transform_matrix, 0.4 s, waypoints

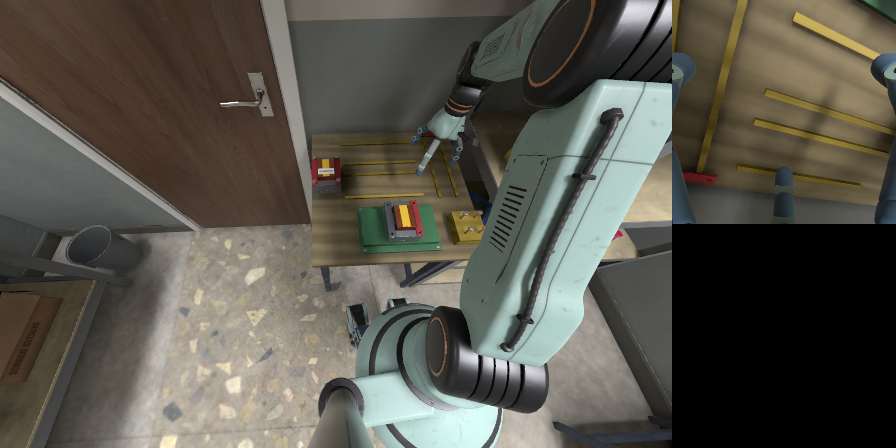R 469 -145 951, -13 12 -98, 21 97 9, 138, tips 0 -78 147, 67 38 147, -67 39 147. Base. Camera 33 202 1492, 42 -6 -91, -13 -99 0
matrix: -0.968 0.214 -0.129 0.469 0.199 0.972 0.122 -0.145 0.151 0.093 -0.984 0.951; gripper: 0.138; thumb: 0.000 -0.078 0.147; index: 0.067 0.038 0.147; middle: -0.067 0.039 0.147
base: 0.000 0.000 0.000

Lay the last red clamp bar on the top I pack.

matrix: -0.971 -0.218 -0.099 0.570 -0.222 0.974 0.036 -0.210 0.088 0.057 -0.994 0.905; gripper: 0.139; middle: -0.068 0.039 0.147
